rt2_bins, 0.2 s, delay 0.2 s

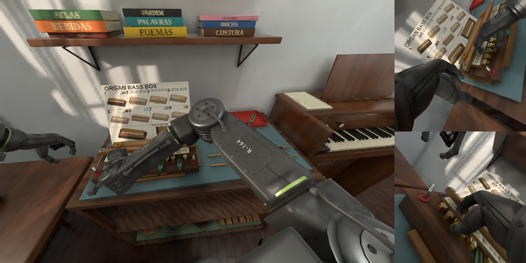R 560 123 78, 46 7 -88, 87 14 47, 34, tips 13 15 105, 20 62 105, 5 62 105, -9 34 55, -18 32 50. L 593 273 152, 0 0 -100, -60 80 0, 32, tips 12 -17 104, 20 -62 105, 5 -61 105, -8 -34 55, -18 -32 50. Base. Head -24 40. Camera 131 -33 517, 70 -31 -64, -41 -91 0

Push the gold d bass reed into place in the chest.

0 119 128 137 127 139 121 155 128 128 128 128 128 128 128 128 128 128 128 128 128 128 128 128 128 128 128 128 128 155 128 128 128 128 128 128 128 128 128 128 128 128 128 128 128 128 128 128 128 128
